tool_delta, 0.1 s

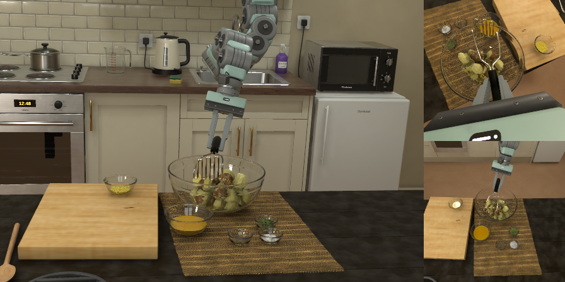R 30 471 1624, -19 90 -39, -98 -17 8, 23. Base. Camera 620, 1 27 96, 100 -4 0

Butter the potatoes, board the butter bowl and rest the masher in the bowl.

R492513515500490501477 B500500500
